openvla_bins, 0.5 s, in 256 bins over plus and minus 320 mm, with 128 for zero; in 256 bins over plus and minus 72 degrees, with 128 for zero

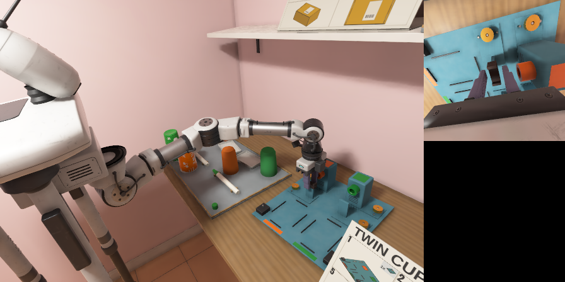R 371 158 907, 16 86 48, 81 -40 44, 33. Base. Camera 1508, -15 -87 -48

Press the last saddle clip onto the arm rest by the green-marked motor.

123 112 123 128 128 128 76 128 128 128
